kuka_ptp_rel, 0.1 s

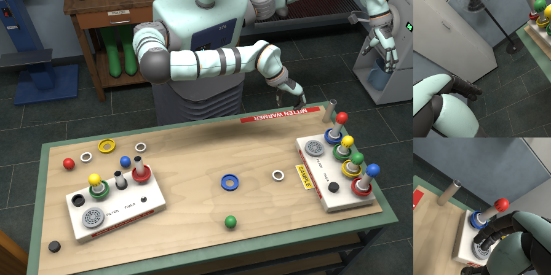R joints 120 50 -86 101 108 -63 55, 525 21 1028, 0 -1 -100, 71 71 -1, 34, tips 13 16 104, 20 63 105, 6 62 105. L joints 98 95 -65 103 -116 84 -169, 553 360 1072, 0 0 -100, -100 0 0, 81, tips 13 10 103, 18 -89 104, 3 -90 105. Torso joints 172. Base. Camera 1020 -585 1806, -52 33 -79, 53 85 0

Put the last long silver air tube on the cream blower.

R: PTP_REL {A1 -0.84, A2 -4.36, A3 1.49, A4 -5.09, A5 1.99, A6 -0.23, A7 -5.31}
R: GRIP(34.0)
